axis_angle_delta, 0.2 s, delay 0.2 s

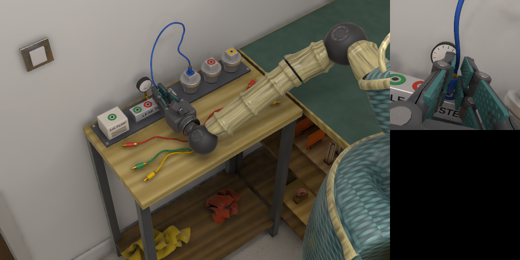R 806 302 74, 95 31 1, 31 -95 2, 12. Camera -449 558 1389, 62 -18 -76, -31 -95 -2

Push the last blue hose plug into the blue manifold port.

position: 0.2 0.0 -0.7; rotation: -0.25 0.96 0.08 1.6; gripper: 0.0
